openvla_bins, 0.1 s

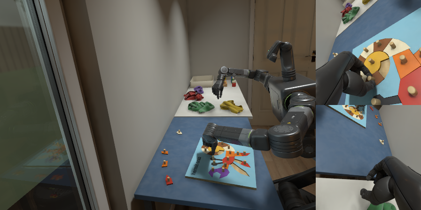R 513 -67 1618, 11 95 30, -68 29 -68, 12, tips 15 28 124, 15 66 126, 6 43 74, -10 40 66, -22 40 59. L 307 259 1085, 12 90 41, -14 42 -89, 0, tips 15 -36 124, 16 -58 125, 7 -45 63, -10 -42 56, -22 -42 51. Base. Camera 639, -11 -95 -30

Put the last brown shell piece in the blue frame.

128 128 128 128 128 128 31 128 128 128 128 128 128 128 128 128 128 128 128 128 128 128 128 128 128 125 128 129 0 128 131 129 128 125 129 128 128 128 128 128 128 128 128 128 128 128 128
